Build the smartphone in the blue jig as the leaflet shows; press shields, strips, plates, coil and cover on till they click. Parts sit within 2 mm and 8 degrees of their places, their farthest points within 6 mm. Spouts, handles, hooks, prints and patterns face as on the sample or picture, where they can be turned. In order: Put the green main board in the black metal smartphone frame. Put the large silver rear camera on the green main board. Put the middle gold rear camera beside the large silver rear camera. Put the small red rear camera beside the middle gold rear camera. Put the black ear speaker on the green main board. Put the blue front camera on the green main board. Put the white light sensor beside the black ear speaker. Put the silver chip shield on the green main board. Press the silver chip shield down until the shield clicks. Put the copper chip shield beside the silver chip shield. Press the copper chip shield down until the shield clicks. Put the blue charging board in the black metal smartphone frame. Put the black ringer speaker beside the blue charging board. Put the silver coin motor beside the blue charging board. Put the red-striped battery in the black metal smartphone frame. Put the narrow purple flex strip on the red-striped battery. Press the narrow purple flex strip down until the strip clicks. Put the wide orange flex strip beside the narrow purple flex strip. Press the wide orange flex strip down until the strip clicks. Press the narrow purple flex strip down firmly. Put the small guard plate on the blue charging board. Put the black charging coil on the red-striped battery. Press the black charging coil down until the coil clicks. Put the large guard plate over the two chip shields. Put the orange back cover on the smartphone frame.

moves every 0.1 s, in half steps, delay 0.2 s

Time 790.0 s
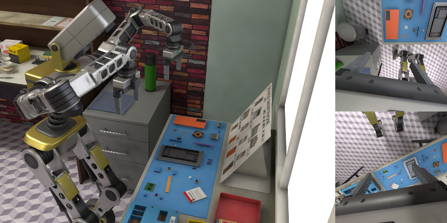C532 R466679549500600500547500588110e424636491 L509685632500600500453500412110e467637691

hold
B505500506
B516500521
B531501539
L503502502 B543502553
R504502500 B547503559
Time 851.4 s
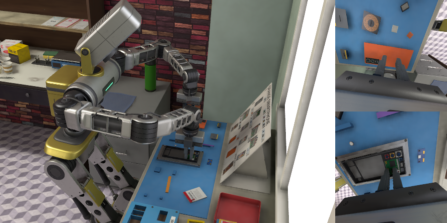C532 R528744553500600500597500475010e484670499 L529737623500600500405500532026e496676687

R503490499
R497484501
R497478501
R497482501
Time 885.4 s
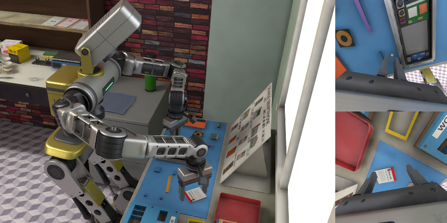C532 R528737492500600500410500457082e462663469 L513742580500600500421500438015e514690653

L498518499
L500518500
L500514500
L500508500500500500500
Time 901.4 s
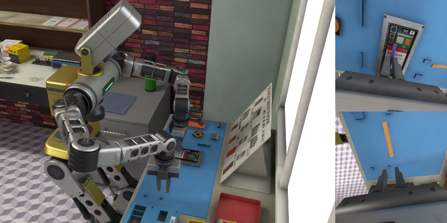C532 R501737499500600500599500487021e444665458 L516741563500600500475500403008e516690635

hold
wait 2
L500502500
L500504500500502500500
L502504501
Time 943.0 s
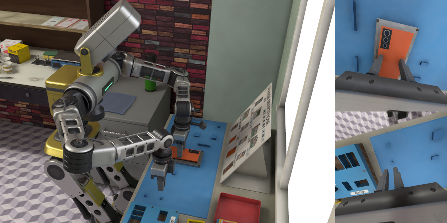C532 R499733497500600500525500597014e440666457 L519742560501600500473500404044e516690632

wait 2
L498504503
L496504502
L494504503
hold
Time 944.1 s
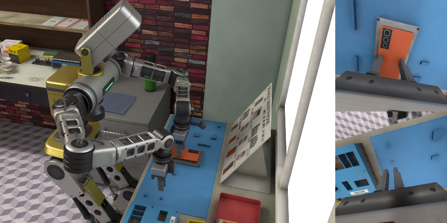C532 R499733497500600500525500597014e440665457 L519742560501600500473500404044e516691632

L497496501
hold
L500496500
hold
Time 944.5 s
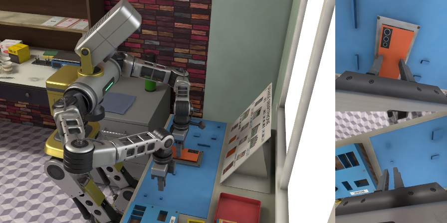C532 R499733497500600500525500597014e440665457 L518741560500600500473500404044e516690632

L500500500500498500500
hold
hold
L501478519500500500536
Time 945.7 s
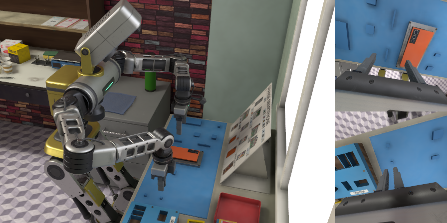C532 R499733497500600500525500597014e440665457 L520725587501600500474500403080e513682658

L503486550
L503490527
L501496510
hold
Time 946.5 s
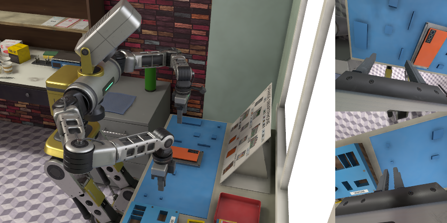C532 R499733497500600500525500597014e440665457 L520722598500600500474500403080e509681668

hold
hold
hold
hold
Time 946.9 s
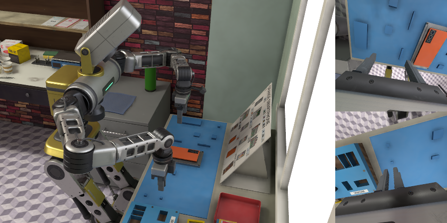C532 R499733497500600500525500597014e440665457 L520722598500600500474500403080e509681668

done
